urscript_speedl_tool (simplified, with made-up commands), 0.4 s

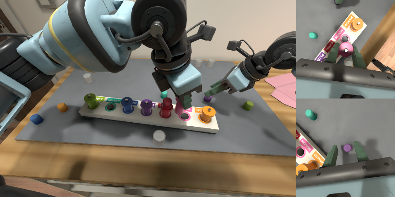R 233 302 335, -38 87 33, 68 2 73, 45. L 90 233 225, 35 93 12, 31 0 -95, 35. Base. Head 10 46. Camera 369, 0 72 69, 100 0 0

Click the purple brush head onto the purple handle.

right: speedl(in_tool([-0.009, 0.002, 0.012, 0.00, 0.00, 0.00]), a=5)
right: rq_move(152)
left: speedl(in_tool([0.014, -0.001, 0.005, 0.00, 0.00, 0.00]), a=5)
left: rq_move(255)
set_base([0.000, 0.000, 0.000])
set_head([0.00, 0.00])
